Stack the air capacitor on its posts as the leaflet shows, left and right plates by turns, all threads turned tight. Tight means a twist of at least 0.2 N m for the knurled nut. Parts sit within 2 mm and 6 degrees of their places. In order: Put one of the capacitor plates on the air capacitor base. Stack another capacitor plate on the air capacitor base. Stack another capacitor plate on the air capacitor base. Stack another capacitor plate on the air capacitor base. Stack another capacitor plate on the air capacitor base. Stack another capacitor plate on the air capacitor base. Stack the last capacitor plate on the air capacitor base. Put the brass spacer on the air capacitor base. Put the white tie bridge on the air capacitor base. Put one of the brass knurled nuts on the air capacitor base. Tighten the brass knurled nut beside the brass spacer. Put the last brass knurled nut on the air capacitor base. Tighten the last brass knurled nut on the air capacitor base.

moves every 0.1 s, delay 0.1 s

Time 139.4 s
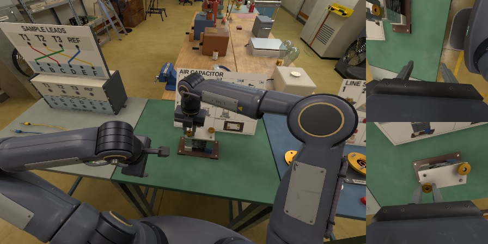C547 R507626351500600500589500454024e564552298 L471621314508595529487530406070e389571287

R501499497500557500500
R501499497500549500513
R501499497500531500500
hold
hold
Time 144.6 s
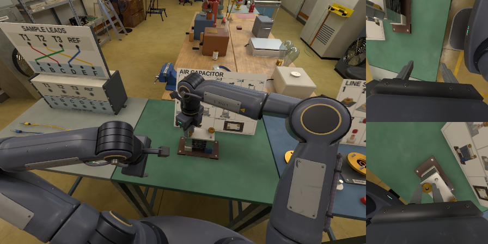C547 R507626350500600500573500569024e570559304 L471621314508595529487530406070e389571287

R502499497499562500500
R502499497499562500500
R502499497499562500500
R502499497500563500500
R502499497500562500500
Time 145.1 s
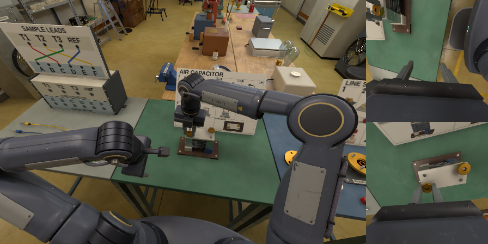C547 R507626351500600500593500464024e566553300 L471621314508595529487530406070e389571287

R501499497499556500500
R501499497499548500513
R501499497500530500500
R501499498500511500500
hold
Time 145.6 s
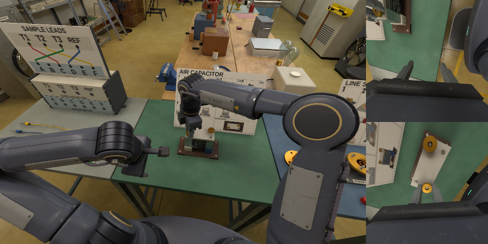C547 R507627350500600501531501405025e561549296 L471621314508595529487530406070e389571287

hold
hold
R501499498500497500500
R501499498500484500500
R501499499500468500500
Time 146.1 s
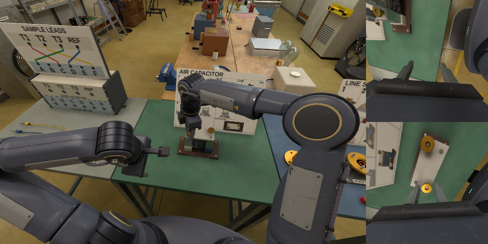C547 R507626350500600500533500406037e562549296 L470621314509595529487530406070e388571287

R500499499500453500500
R501499499500444500500
R500500499500439500500
R501500499500437500500
R501499499500437500500
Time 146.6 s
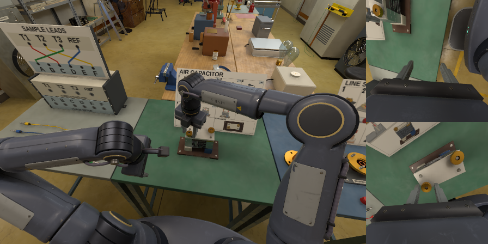C547 R507626350500600500591500458037e565553300 L470621314509595529487530406070e388572288

R501499499500438500500
R500500499500437500500
R500500499500440500500
R501500498500447500500
R501499498500457500478
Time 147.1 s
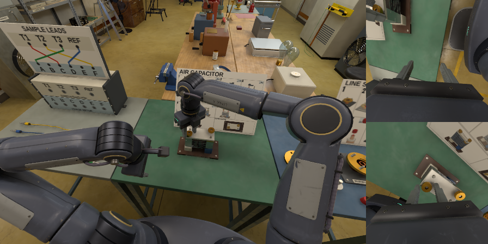C547 R507626350500600500578500563037e570558304 L470621314509595529487530406070e388572287

R501499499500476500500
hold
hold
R500499499500500500500
hold
